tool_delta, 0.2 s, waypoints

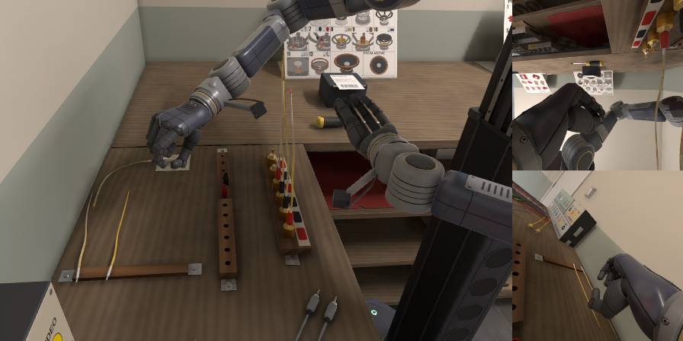R -154 397 588, -37 83 -41, -39 -55 -74, 8, tips 18 30 106, 17 64 108, 6 43 74, -10 40 66, -21 39 60. L 169 297 667, -46 -46 76, -39 -66 -64, 0, tips 15 -41 123, 22 -51 126, 4 -50 125, -12 -51 122, -27 -53 109. Base. Camera 493, 2 56 83, 100 -3 0

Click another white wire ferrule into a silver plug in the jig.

R505546569517520560501t500500500i500499500m500500500r500500499l500500500 L499497505500500500500t501497500i499503499m500501500r500500500l500500500 B500500500
